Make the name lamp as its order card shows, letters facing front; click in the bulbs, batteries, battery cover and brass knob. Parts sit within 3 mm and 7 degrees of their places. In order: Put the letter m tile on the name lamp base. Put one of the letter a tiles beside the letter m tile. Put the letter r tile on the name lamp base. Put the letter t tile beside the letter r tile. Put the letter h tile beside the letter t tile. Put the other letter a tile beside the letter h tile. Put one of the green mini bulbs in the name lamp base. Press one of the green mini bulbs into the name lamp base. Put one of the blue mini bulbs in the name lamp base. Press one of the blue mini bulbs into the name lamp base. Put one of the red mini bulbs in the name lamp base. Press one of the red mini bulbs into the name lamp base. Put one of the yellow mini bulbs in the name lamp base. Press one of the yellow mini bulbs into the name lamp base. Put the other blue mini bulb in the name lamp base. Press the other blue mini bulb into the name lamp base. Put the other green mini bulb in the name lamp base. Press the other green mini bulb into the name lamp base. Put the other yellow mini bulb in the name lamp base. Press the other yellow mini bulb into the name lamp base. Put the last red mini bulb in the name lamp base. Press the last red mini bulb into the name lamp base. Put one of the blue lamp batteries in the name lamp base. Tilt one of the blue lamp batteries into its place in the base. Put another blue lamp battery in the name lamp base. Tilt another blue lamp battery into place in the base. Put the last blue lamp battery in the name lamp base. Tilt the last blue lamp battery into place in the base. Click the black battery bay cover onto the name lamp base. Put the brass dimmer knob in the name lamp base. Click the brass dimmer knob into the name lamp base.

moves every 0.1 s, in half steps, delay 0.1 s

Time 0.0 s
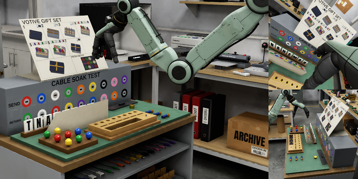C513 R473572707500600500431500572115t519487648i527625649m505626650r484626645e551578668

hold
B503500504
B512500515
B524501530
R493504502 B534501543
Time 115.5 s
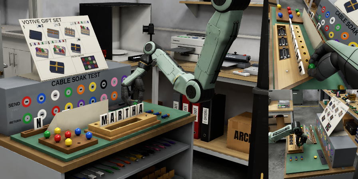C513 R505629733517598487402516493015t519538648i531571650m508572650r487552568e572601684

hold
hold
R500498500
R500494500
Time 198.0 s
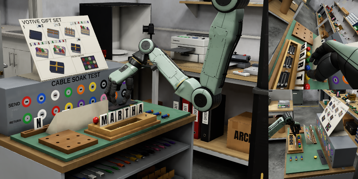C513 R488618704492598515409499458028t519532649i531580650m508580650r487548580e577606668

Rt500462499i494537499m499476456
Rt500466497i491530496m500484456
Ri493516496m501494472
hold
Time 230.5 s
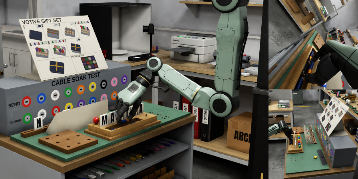C513 R494634688472594521435497424032t519520649i519588650m508554576r486550568e593607656

R500500500t501498500i500505500m500500507r500499506
Rt501501500m500500507r500499507
Rt501504500i500497500m500500509r500499507
Rt500507500i500493500
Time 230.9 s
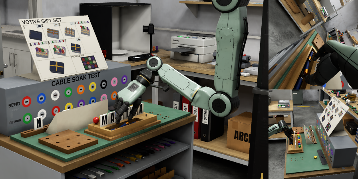C513 R494634688472594520435497424038t519517649i519594650m508553583r486549574e592607656

Rt500509500i500491500
Rt500511500i501490500
Rt500511500i501489500
Rt500510500i501489500
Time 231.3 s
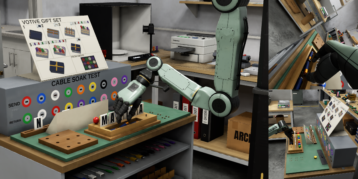C513 R494634688472594520435497424023t520526649i520585650m508553590r486548580e592607656

Rt500509500i501494500
Rt500504500i501496500
Rt500501500
Rt500503499i500494499m500500499r500500499
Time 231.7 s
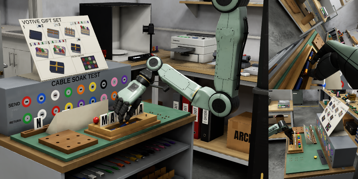C513 R494634688472594520435497424008t520537649i521575650m508553590r486548580e592607656

R500502500t500502500i500499500r500500501
R500510500
R500518500r500500501
R500520500
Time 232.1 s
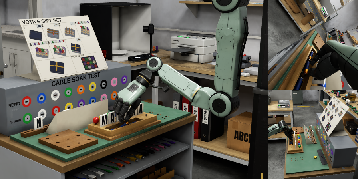C513 R494635688472594520435497424004t520539649i521572650m508553589r486548580e593607656

R500522500
R500524500
R502526499t503499500m500500501
R505524497t503499500i500501500
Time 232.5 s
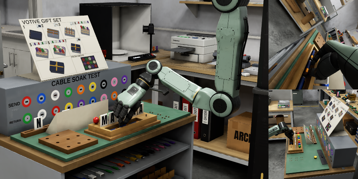C513 R493638689471593521435496424004t518539649i521573650m508553589r486548580e593607656

hold
R506508495t503499500
R506496493t504499500
R506488493
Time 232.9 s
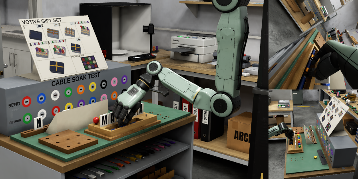C513 R493639689471593521434496425004t518540648i521574650m508553590r486548580e593607656

R506484493
R506488495
Rt500500501
Rt498500500
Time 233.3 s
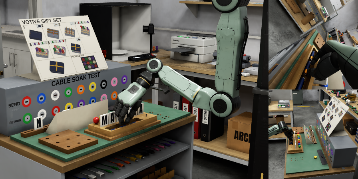C513 R494636688472594521435497424005t522539648i521574650m508553590r486548580e593607656

R498500501
hold
hold
R499476502
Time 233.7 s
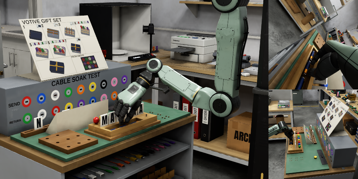C513 R494636688472594520435497424005t520539648i521574650m508553590r486548580e593607656

R500452506
R499442518
R497444530
R496454547500498500500
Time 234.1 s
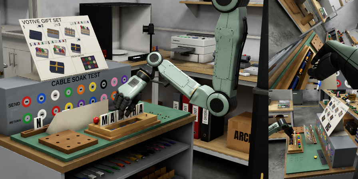C513 R494628690472594521435497424005t520539648i521574650m508553590r486548580e590607658

R496468563
R494484584502500499500
R492496598
R492502598502500501500
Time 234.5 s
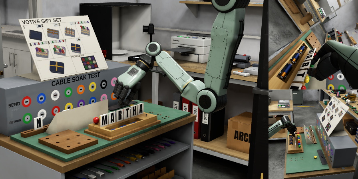C513 R493620701471594520436497424005t520539648i521574650m508553590r486548580e581606667

R493506586
R497514558
R499520531
R499514510
